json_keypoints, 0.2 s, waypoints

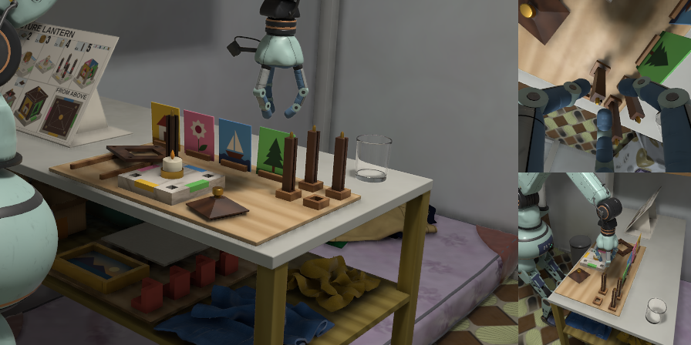R 528 -158 967, -1 0 -100, 100 -1 -1, 35, tips 0 -26 146, 22 13 146, -22 12 146. Base. Camera -636 -1018 1298, 76 58 -30, 62 -78 4
{"arm": {"points": [529.0, -158.5, 1086.7, 500.5, -157.6, 967.0, 555.5, -158.3, 966.5], "thumb": [0.0, -25.8, 146.4], "index": [22.1, 12.7, 146.3], "middle": [-21.9, 12.5, 146.5]}, "base": [0.0, 0.0, 0.000]}

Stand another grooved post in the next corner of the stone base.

{"arm": {"points": [537.2, -188.2, 1078.8, 509.1, -188.2, 958.9, 564.3, -188.9, 958.7], "thumb": [0.0, -25.1, 146.4], "index": [22.2, 12.7, 146.2], "middle": [-22.0, 12.5, 146.4]}}
